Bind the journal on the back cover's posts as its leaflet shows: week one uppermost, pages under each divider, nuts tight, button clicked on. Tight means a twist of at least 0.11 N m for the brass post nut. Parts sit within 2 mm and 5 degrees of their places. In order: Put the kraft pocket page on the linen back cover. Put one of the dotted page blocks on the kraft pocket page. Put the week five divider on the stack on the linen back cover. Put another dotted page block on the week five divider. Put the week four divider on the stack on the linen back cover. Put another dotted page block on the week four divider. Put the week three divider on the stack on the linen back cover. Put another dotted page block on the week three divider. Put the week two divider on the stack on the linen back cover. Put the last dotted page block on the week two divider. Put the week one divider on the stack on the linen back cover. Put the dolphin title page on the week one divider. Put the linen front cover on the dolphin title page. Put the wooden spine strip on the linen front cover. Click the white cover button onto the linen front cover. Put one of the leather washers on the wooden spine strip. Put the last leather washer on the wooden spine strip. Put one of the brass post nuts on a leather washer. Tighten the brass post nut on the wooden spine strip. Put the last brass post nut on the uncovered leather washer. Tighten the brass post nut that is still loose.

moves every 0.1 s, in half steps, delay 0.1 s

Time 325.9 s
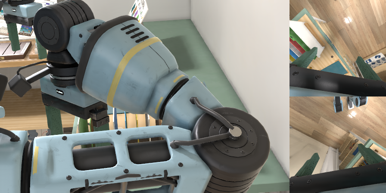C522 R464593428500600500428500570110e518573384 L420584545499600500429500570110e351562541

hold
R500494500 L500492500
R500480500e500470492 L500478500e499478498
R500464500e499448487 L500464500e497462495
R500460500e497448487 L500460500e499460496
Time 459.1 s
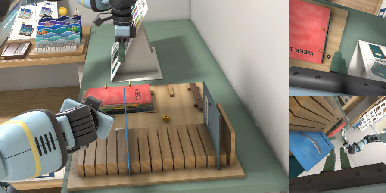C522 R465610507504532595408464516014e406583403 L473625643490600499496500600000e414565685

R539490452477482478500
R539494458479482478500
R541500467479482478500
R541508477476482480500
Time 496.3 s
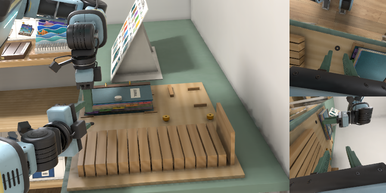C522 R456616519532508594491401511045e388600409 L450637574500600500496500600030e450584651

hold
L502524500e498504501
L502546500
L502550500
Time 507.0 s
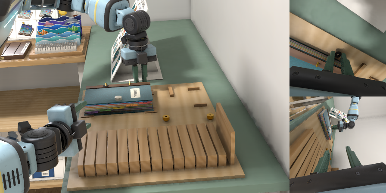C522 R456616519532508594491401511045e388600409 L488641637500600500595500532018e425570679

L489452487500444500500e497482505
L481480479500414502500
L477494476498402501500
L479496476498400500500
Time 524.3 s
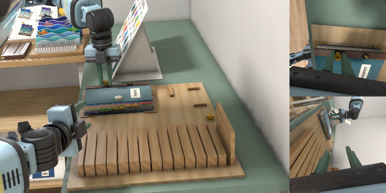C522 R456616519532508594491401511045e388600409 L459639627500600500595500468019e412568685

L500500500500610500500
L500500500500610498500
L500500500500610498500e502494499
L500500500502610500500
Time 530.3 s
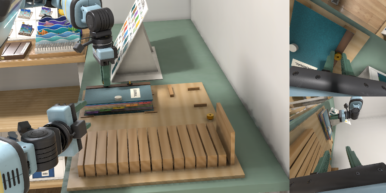C522 R456616519532508594491401511045e388600409 L459639627500600499491501600019e411570685

L500500500502610499500
L500500500500610498500
L500500502500610500500e502490500
L500500502502610500500
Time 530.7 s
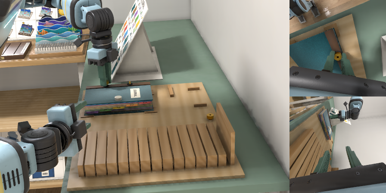C522 R456616519532508594491401511045e388601409 L459639627500600499568500574019e411569685

L500500502502610499500
L500500502500610498500
L500500500500610500500
L500500500502610500500
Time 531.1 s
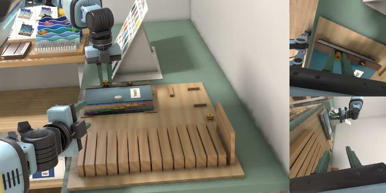C522 R456616519532508594491401511045e388600409 L459639627500600499600500499019e411569685

L500500500502612499500e501490502
L500500500500612498500
L500500500500610500500
L500500500500610500500
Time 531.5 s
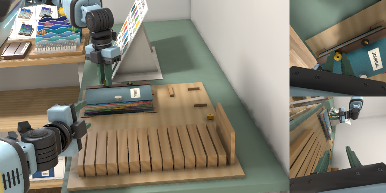C522 R456616519532508594491401511045e388600409 L459639627500600500566500425019e412567685

L500500500500610500500
L500498500500610500500
L500498500502610499500e502492500
L500498500500610498500
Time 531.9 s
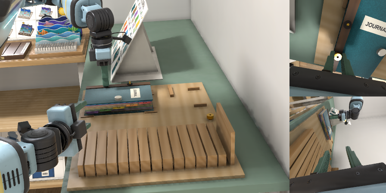C522 R456616519532508594491401511045e388600409 L459639627500600500489500401019e412567685

L500498500500602500515
L500498500500564500509
hold
hold
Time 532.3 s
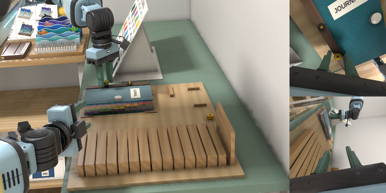C522 R456616519532508594491401511045e387600409 L459638627500600500435500424028e412567685

L500500500500500500500
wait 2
L500502500500454500500
L500502500500406500500
L500500500500390500500e502500499
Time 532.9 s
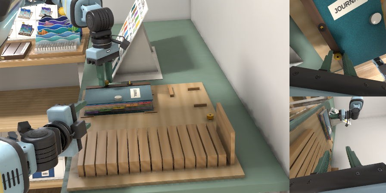C522 R456616519532508594491401511045e387600409 L459639627500600500455500411028e412567685

L500500500500390500500
L500500500500390500500
L500500500500390500500
L500500500500390500500
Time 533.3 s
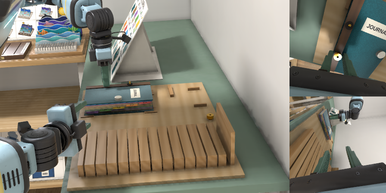C522 R456616519532508594491401511045e388600409 L459639627500600500536500407028e412568685

L500500500498390500500e500496500
L500500500498390500500
L500500500500390500500
L500500500500390502500
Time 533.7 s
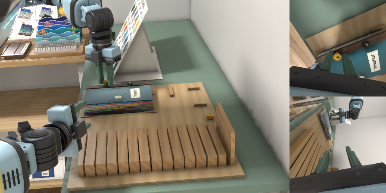C522 R456616519532508594491401511045e388600409 L459639627500600500593500464028e412568685

L500500500498390501500
L500500500500390500500
L500500500500390500500e500500500
L500500500500390500500
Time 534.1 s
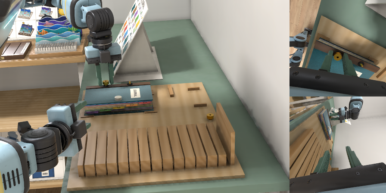C522 R456616519532508594491401511045e388600409 L459639627500600500589500545028e411569685

L500500500500390500500
L500500500498390500500
L500500500498390500500e500498500
L500500500498390501500
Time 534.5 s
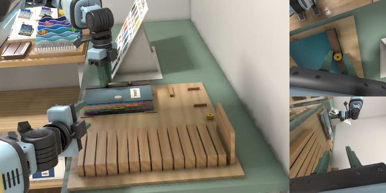C522 R456616519532508594491401511045e388601409 L459639627500600500527500596028e411569685

L500500500500390500500
L500500500500390500500
L500500500498390500500
L500500500498390500500
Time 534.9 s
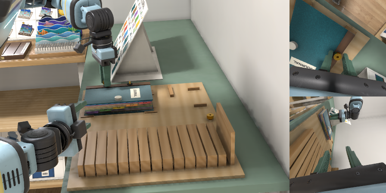C522 R456616519532508594491401511045e388600409 L459638627500600500447500585028e411571685

L500500500500390500500e500498502
L500500500500390502500
L500500500500398500500
L498500500500436500500
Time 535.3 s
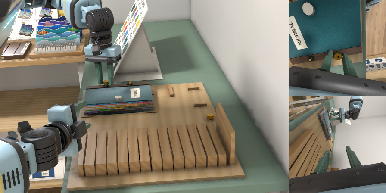C522 R456616519532508594491401511045e388601409 L459638627500600500402500518028e411571685

hold
hold
L502500500500500500472
hold
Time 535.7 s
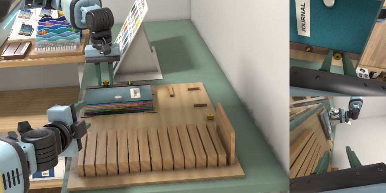C522 R456616519532508594491401511045e388601409 L459638627500600500400500499028e411571685

L500500500
hold
hold
hold
L500500500500546500500
